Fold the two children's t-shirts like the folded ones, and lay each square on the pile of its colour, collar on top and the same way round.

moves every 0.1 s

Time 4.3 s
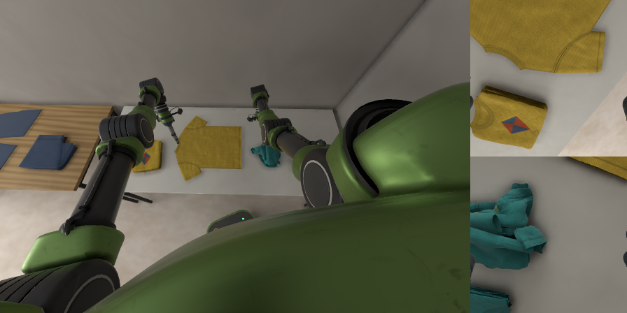C565 R538708400500600500461500592126t500425646i512574647m488574647e539625334 L416678373500600500539500408127t500575645i512426647m488426647e426591310

R500498498t500501500i500499500m500499500 L500498495t500499500i500501500m500501500
R499498501503503499500t500509500i500491500m500491500 L496501497501496503500t500491500i500509500m500509500e500508496
R496497505508508496500t500512500i500488500m500488500 L489505499503491507500t500488500i500512500m500512500e499520492
R494496509512513494500t500511500i500489500m500489500 L483509500505485511500t500489500i500511500m500511500e499530489
R493495510514517493500t500510499i500490499m500490499 L480511499506482513500t500489500i500511500m500511500e499533486
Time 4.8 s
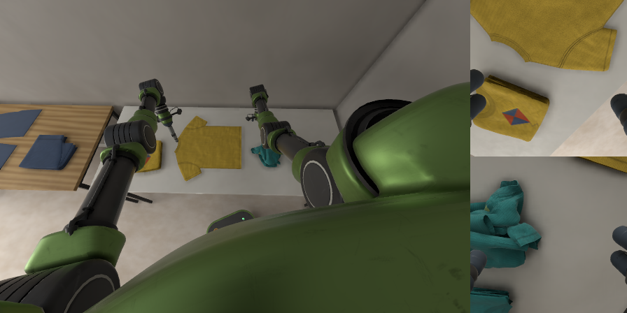C565 R537708402504600507469494595107t500437646i512561647m488561647e538627331 L413680375493600502547505412108t500563646i512438647m488438647e426596308

R493494510515518494500t500511500i500489500m500489500 L480511498506481513500t500489500i500511500m500511500e500530485
R493492509515518495500t500511500i500489500m500489500 L480510496506480513500t500489500i500511500m500511500
R493491507514518495500t500512500i500488500m500488500 L481508495506480512500t500489500i500511500m500511500
R493490506514519496500t500511500i500489500m500489500 L482507494506479512500t500489500i500511500m500511500
R493490504514519496500t500511500i500489500m500489500 L483506493506479511500t500489500i500511500m500511500
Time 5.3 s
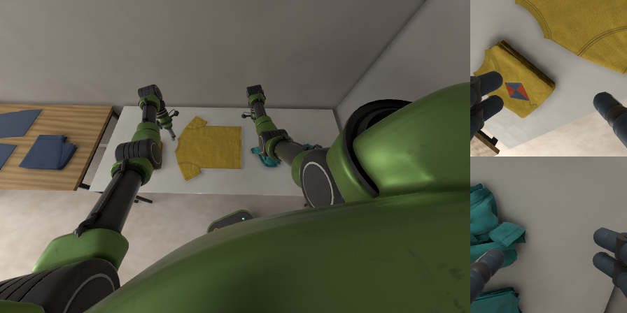C565 R535705406515596523490479597077t500452646i512546647m488546647e537632326 L406684374476597505565520427079t500548646i512453647m488453647e426610301

R493489503514520497500t500511500i500488500m500488500 L484505491506479510500t500489500i500511500m500511500
R494488501513520497500t500512500i500488500m500488500 L485504489506479510500t500489500i500512500m500512500
R494487499512520498500t500512500i500488500m500488500 L486503487506478509500t500488500i500512500m500512500
R493486497512520499500t500505500i500497500m500497500 L487503485506478509500t500488500i500512500m500512500
R493486496512520500500t500508498i500493499m500493499 L488502484507478508500t500492498i500506499m500506499
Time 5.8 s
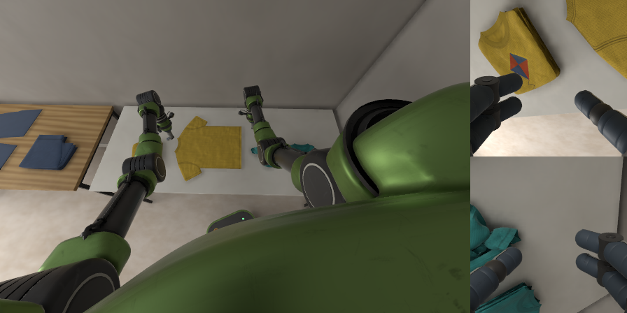C565 R532701407527590534518460590046t500468646i512531647m488531647e536637319 L399686370461592503581536454043t500530646i512471647m488471647e427620293

R493486494511520500500t500504500i500496500m500496500 L490501482507478507500t500496500i500504500m500504500
R493486492510520501500t500508498i500493499m500493499 L491500481507477507500t500493498i500506499m500506499
R493485490510521501500t500517495i500487497m500487497 L493499479506477506500t500486496i500511497m500511497
R492485489510521502500t500504499i500497499m500497499 L494499478506477506500t500497499i500503499m500503499
R492485488510521503500t500496502i500502501m500502501 L495498476506477505500t500505502i500497501m500497501
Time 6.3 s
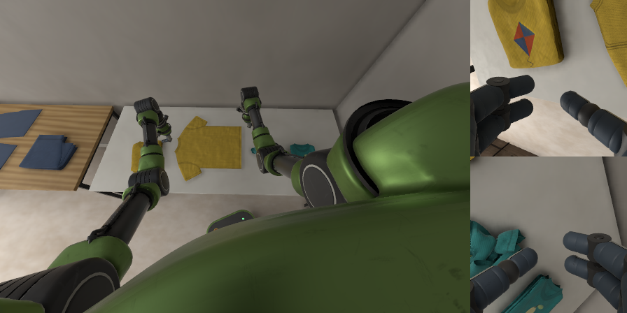C565 R530695405536585538542449575023t500481643i512521645m488521645e536641313 L395686363453588497587546484024t500520643i512479645m488479645e428630284

R492486486509521504500 L496497475507477504500
R492485484508521504500 L498497474507477503500
R491485482507521505500 L500496473507477503500t500502500
R490485481507520505500 L501496472507477503500
R490485480507520506500 L502495471507477502500
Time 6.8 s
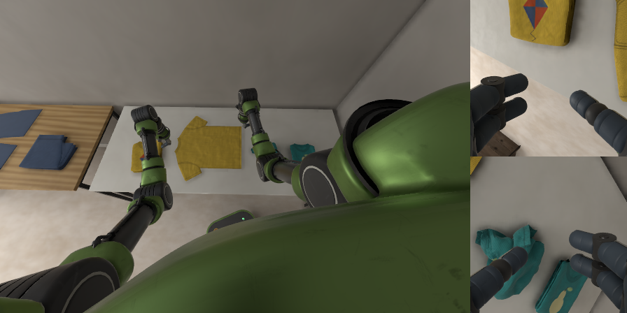C565 R526689399542584536564445554036t500473646i512526647m488526647e536645306 L395685353451587490585550516037t500527645i512474647m488474647e430638274

R490485479506520506500 L503494470507477501500
R490485477505521507500 L505494470508477500500
R489485476505521508500 L507493470508477500500
R488486475504520508500 L508493469508477499500
R488486474504520509500 L509492469507477498500
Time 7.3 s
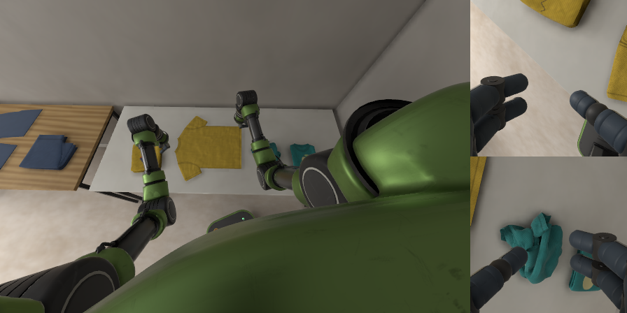C564 R522684391543585530579449532036t500473646i512526647m488526647e536648299 L397683343454588485577547544037t500527645i512474647m488474647e433645262

R487485473503520509500 L510491468507477498500
R487485472503520510500 L512490469508477497500
R486485471502519510500 L513489469508477497500
R489488476501515508500 L511491474507482497500
R493492484500510506500 L507494483504489498500
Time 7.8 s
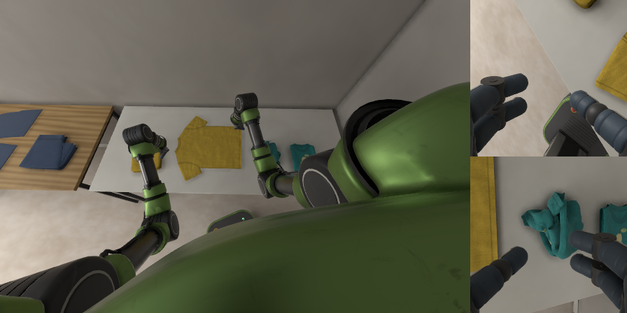C564 R517679381539589523591459508036t500473646i512526647m488526647e537650292 L401679331463591482561538570037t500527645i512474647m488474647e436650251

hold
R499499498500502501500
hold
R500499500
hold
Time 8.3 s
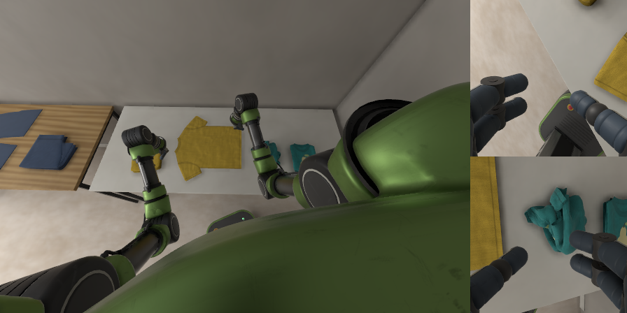C564 R516678379538590521592461504036t500473646i512526647m488526647e538650291 L402679330465592482558537573037t500527645i512474647m488474647e436650249

hold
R500498497 L501499497
R501498497 L501499497
hold
L500499498
R500499499
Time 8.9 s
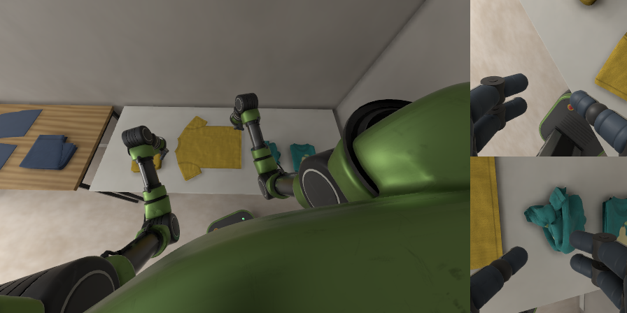C564 R516678379538590521592461504036t500473646i512526647m488526647e538650291 L402679329465592482558537573037t500527645i512474647m488474647e436650249

hold
hold
R495494489500505504500 L505495489503493498500
R490490480500511507500 L510491480506486496500
R486486471500516511500 L515487472508481495500
R485484467500517512500 L517485469509479494500
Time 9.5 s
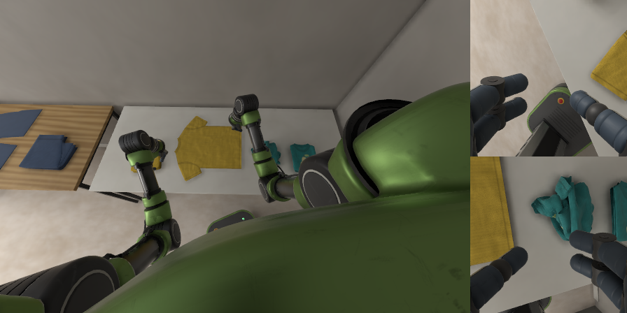C565 R513675373533593517594468494036t500473646i512526647m488526647e538651288 L405676324471594483549530582037t500527645i512474647m488474647e438651244

R484483466499518513500 L519484469509479493500
R483482466498517513500 L519483469509479493500
R482482466497517513500 L520482470509479492500
R482481465496516514500 L520481471509479492500
R482480465496516514500 L521479471509480491500
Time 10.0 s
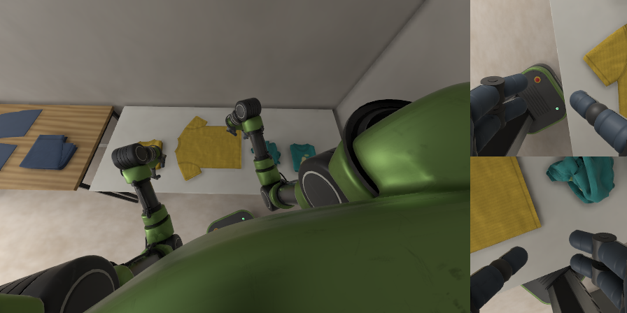C564 R506668360519598509595484472036t500473646i512526647m488526647e540653281 L413669312485598489525515596037t500527645i512474647m488474647e441654232

R482479464495516515500 L522478471510480490500
R482478463495515515500 L523476471510481490500
R483479464494514514500 L522476472510482490500
R487484473496510511500 L516482480507487492500
hold
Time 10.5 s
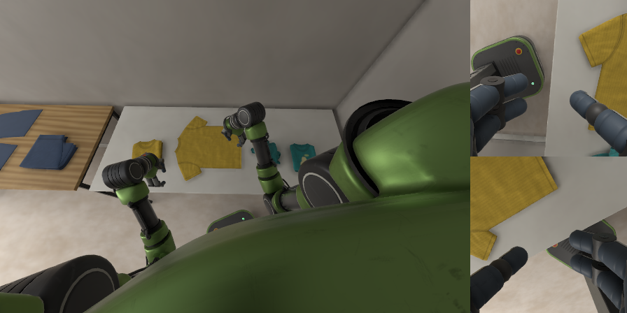C564 R499661347501600500590499455036t500473646i512526647m488526647e542654275 L421661303499600500503500600037t500527645i512474647m488474647e446654220

L504496496
hold
hold
hold
hold
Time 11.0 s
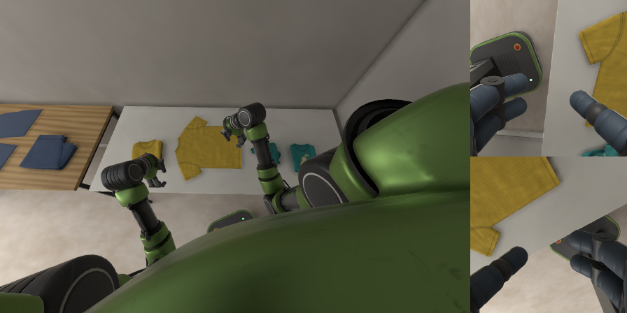C564 R498660346500600500589500454036t500473646i512526647m488526647e543654273 L422661303500600500502500600037t500527645i512474647m488474647e446654218

hold
R502500498
hold
hold
hold
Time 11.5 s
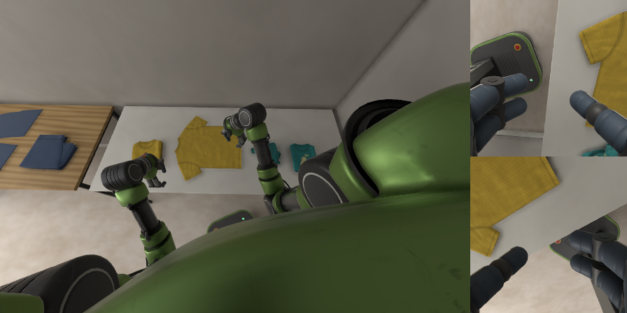C564 R498661346500600500589500455036t500473646i512526647m488526647e543654273 L422661303500600500502500600037t500527645i512474647m488474647e446654219

hold
hold
B502502496
B506509485
B513520469
B520530452
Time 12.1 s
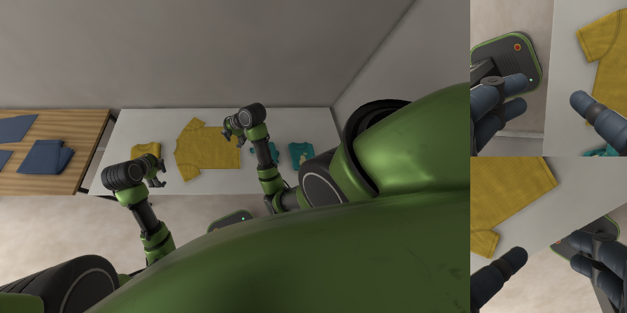C564 R498661347499600500589501455036t500473646i512526647m488526647e540654274 L421660303500600500502500600037t500527645i512474647m488474647e443654220

B526538440
B529543431
B531545427
B531544427
B529541433
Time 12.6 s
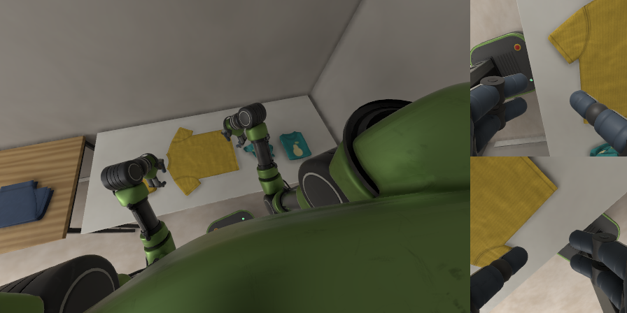C564 R499660347500600500589500455036t500473646i512526647m488526647e544654274 L422661303500600500502500600037t500527645i512474647m488474647e447654220

B525535442
B519527454
R504499499500500500500 B512518470
R504499498 B505508487
hold
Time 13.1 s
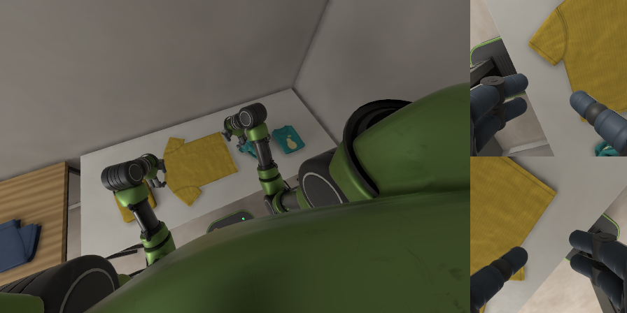C565 R499661346500600500589500455036t500473646i512526647m488526647e545654272 L423661302500600500502500600037t500527645i512474647m488474647e448654218

hold
hold
hold
hold
hold
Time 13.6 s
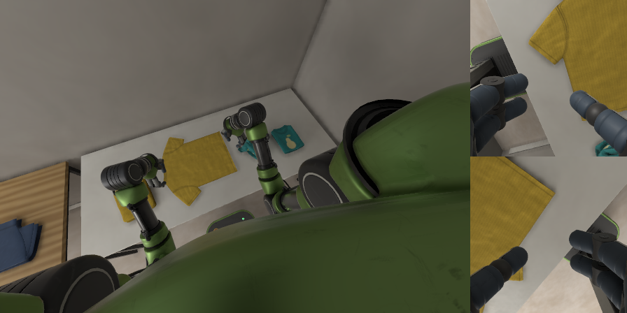C564 R498661347500600500589500455036t500473646i512526647m488526647e542654274 L421660303500600500502500600037t500527645i512474647m488474647e445654219

hold
hold
hold
hold
hold
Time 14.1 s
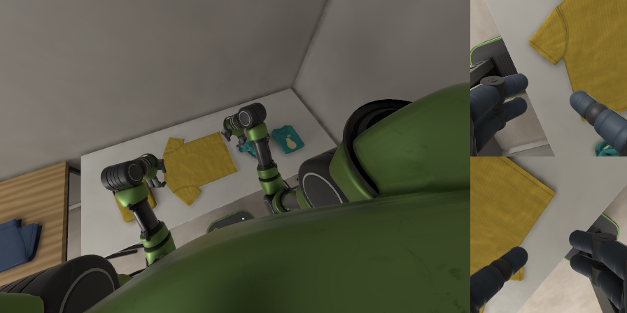C564 R498661346500600500589500455036t500473646i512526647m488526647e543654273 L422661303500600500502500600037t500527645i512474647m488474647e446654219

hold
hold
R500500499 L500501499
R501503498e500504500 L501503498e500504500
R501508498e500509500 L501508498e500509500
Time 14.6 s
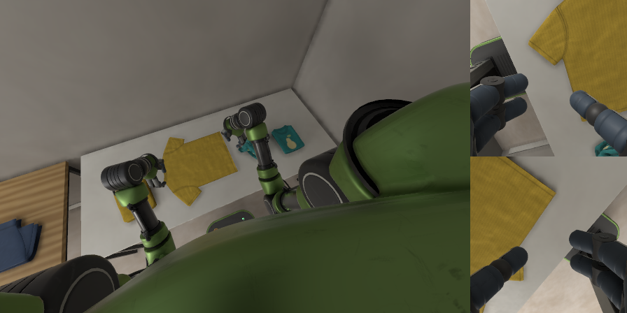C564 R498661346500600500589500455036t500473646i512526647m488526647e543654273 L422661303500600500502500600037t500527645i512474647m488474647e446654218

R501514498e500515501 L501514498e500515501
R500520499e500521501 L500520499e500521501
R500525500e500525500 L500525500e500525501
R500530500e501527499 L500530500e501527499
R500533499e501528497 L500533499e501528497
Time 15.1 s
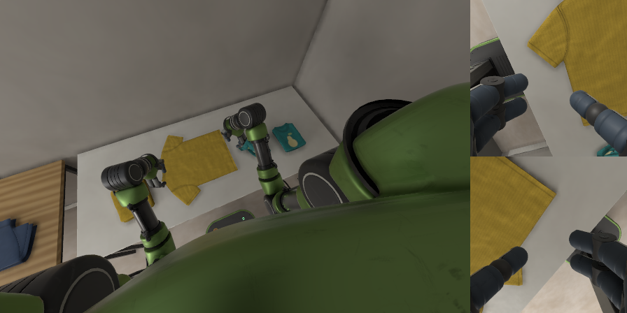C564 R498661347500600500589500455036t500473646i512526647m488526647e543654273 L422661303500600500502500600037t500527645i512474647m488474647e446654218

R501532498e501529498 L501532498e501528497
R501531498e501529498 L501531498e501529498
R501529499e500529500 L501529499e500529500
R500529499e500529500 L500529499e500529500
R500528499e500529501 L500528499e500529501
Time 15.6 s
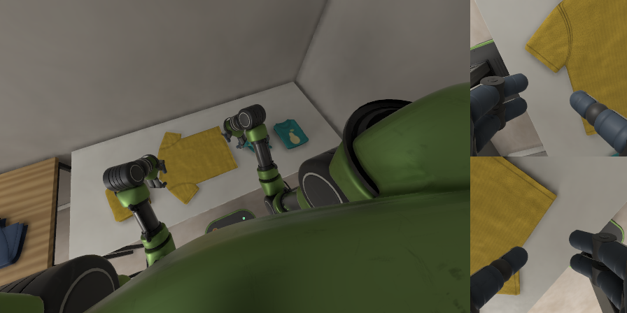C564 R498662346500600500589500455036t500473646i512526647m488526647e543654273 L422662303500600500502500600037t500527645i512474647m488474647e447654217

R500528499e500529501 L500528499e500529501
R501528499e500529500 L501529499e500529500
R501528499e500529501 L501528499e500529501
R501529499e500529500 L501529499e500529500
R500528499e500529501 L500528499e500529501
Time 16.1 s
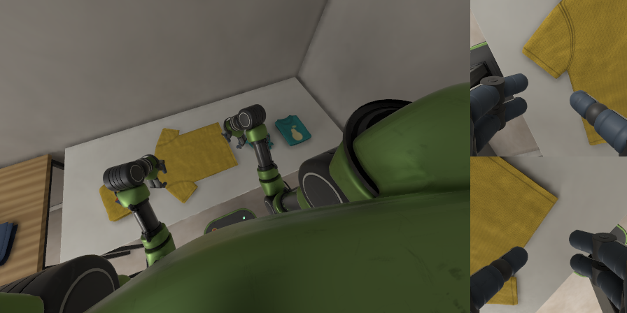C564 R498662346500600500589500455036t500473646i512526647m488526647e543654272 L422662303500600500502500600037t500527645i512474647m488474647e447654217

R500527499e499529501 L500527499e499529502
R500527499e500529501 L500528499e500529501
R500528499e500529500 L500528499e500529500
R500528499e500529500 L500528499e500529501
R501528499e500529500 L501528499e500529501
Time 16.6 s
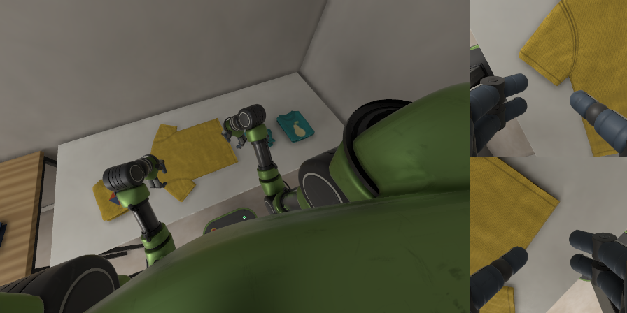C564 R498662346500600500589500455036t500473646i512526647m488526647e543654272 L422662303500600500502500600037t500527645i512474647m488474647e447654217

R501528499e500529501 L501528499e500529501
R501528499e500529501 L501528499e500529501
R500529499e500529500 L500528499e500529501
R500529499e500529500 L500528499e500529501
R500528499e500529501 L500528499e500529501
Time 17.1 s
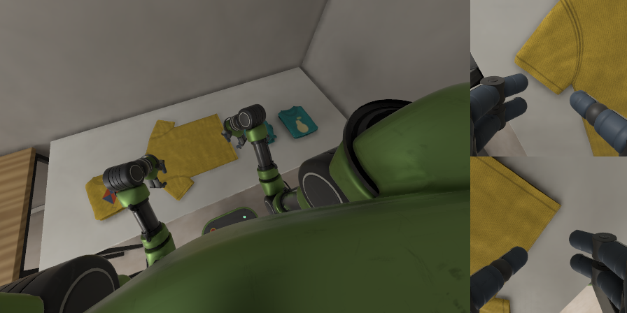C564 R498662346500600500589500455036t500473646i512526647m488526647e543655272 L422662303500600500502500600037t500527645i512474647m488474647e446655217

R500528499e500529500 L500529499e500529500
R500528499e500529501 L500528499e500529500
R501527499e500529501 L500527499e500529501
R501524499e499529503 L501524500e499529503
R501520499e498526504 L501520500e498527505
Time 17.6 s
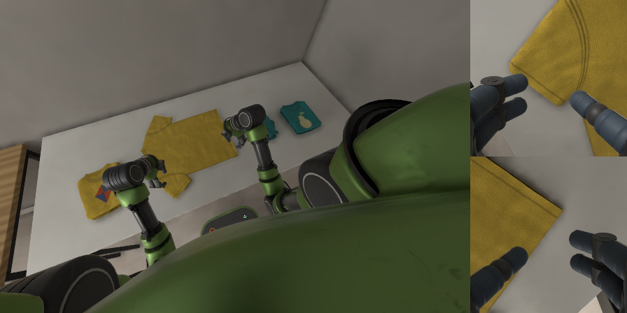C564 R498662346500600500589500455036t500473646i512526647m488526647e543655273 L421662303500600500502500600037t500527645i512474647m488474647e446655218

R500514500e498520504 L501514500e498520504
Re499512502 L500508499e499512503
hold
R500501499
hold
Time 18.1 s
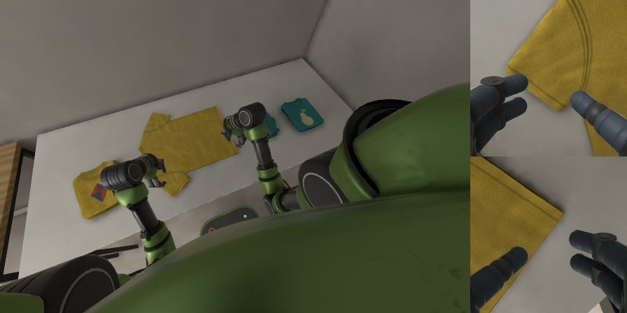C564 R498660346500600500589500455036t500473646i512526647m488526647e543654274 L422660303500600500502500600037t500527645i512474647m488474647e446654219

hold
R498512501500498500500 L503511495500499500500
R496522503500497500500 L506522491
R494532504500495500500 L509532486500498500500
R493534504500495500500 L510535485500498500500
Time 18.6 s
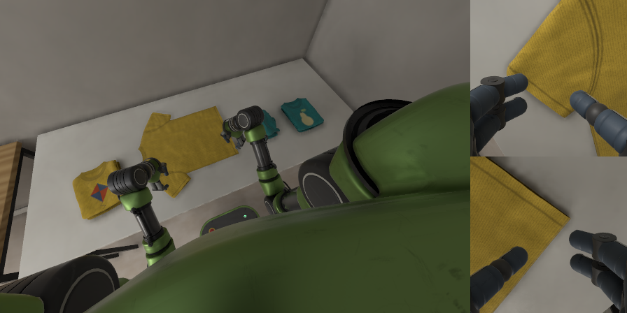C564 R497667348500600500591500458036t500473646i512526647m488526647e543654272 L423667300500600500500500600037t500527645i512474647m488474647e448653213

R492535504500495500500 L511536484500498500500
R492534505500495500500 L510535485500498500500
R494531504501496500500 L508531488
R496525502 L505525491
R498520501501498501500 L503519495501499500500
